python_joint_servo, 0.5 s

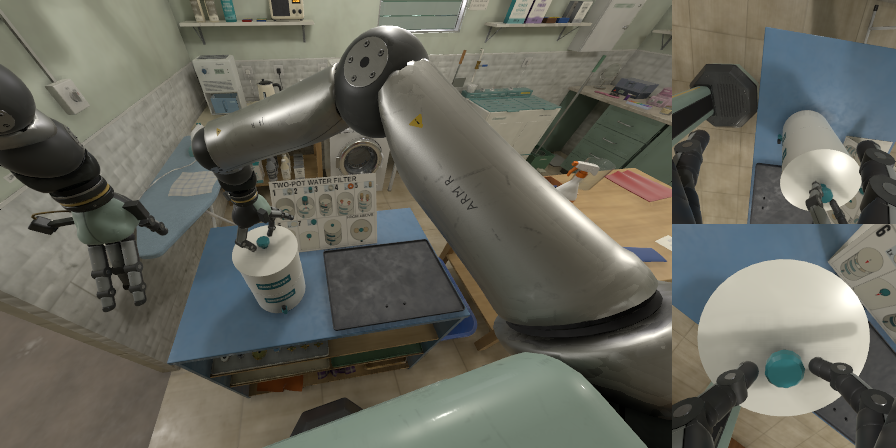R joints 118 -12 -131 72 -52 39 -134, 576 70 1140, 1 -1 -100, 66 -75 1, 44, tips 0 -32 145, 23 103 129, 0 30 147, -23 102 129. L joints 138 43 -127 113 -76 30 -31, 486 265 1252, 0 0 -100, 100 -6 0, 126, tips 0 75 145, 23 -103 129, 0 -74 147, -23 -103 129. Torso joints 892. Base. Head -16 46. Camera 134 -19 1619, 67 -19 -72, -27 -96 0
right.servo_j([2.066, -0.204, -2.280, 1.262, -0.916, 0.680, -2.340])
right.gripper.move(0.044)
right.move_thumb(0.000, -0.032, 0.145)
right.move_index(0.023, 0.103, 0.129)
right.move_middle(0.000, 0.030, 0.147)
right.move_ring(-0.023, 0.102, 0.129)
left.servo_j([2.411, 0.756, -2.215, 1.966, -1.335, 0.523, -0.548])
left.gripper.move(0.126)
left.move_thumb(0.000, 0.075, 0.145)
left.move_index(0.023, -0.103, 0.129)
left.move_middle(0.000, -0.074, 0.147)
left.move_ring(-0.023, -0.103, 0.129)
torso.move(0.892)
base.move(0.000, 0.000, 0.000)
head.move(-0.276, 0.803)

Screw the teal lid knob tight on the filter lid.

right.servo_j([2.069, -0.200, -2.277, 1.271, -0.917, 0.678, -2.336])
right.gripper.move(0.024)
right.move_thumb(0.000, -0.021, 0.145)
right.move_middle(0.000, 0.019, 0.147)
left.move_index(0.023, -0.102, 0.129)
left.move_ring(-0.023, -0.102, 0.129)
